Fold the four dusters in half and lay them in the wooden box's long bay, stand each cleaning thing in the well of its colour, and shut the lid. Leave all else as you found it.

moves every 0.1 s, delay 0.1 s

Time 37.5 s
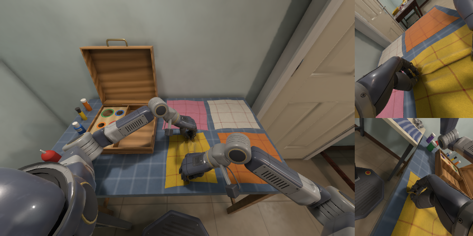C546 R512630294499600501400499505000t517550620i523561625m505558625r487554622l472556609e604603262 L513630342507600501401507487000t518455622i526442625m504443624r487447622l472445609e416599308 E514546

hold
R500496499 L500499497
R501492499 L500494497
R501487499 L500487499
R500483499 L500482499
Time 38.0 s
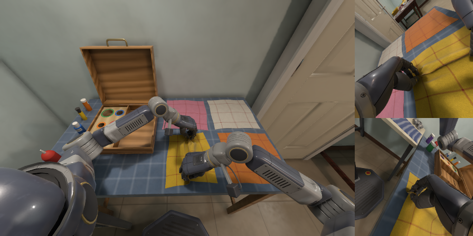C546 R513627294499600501400499505000t517550620i523561625m505558624r487554622l472556609e604602262 L513628342507600501401507487000t518455622i526442625m504443624r487447622l472445609e416599308 E514546

R500480499500499499500 L500480499
R500480499 L500479499
R500480499 L500479499
R500480499499500500500 L500479499
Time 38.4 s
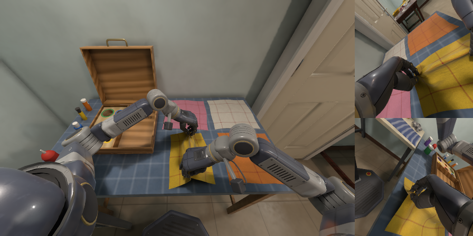C546 R513619294500600501400500504000t517550620i523561625m505558624r487554622l472556609e604598267 L513620342507600501401507487000t518455622i526442625m504443624r487447622l472445609e416595311 E514546

R499479500 L499479500e500486508
R498479501e499484513 L498479501
R497479501 L497478502
R496479502 L496478502
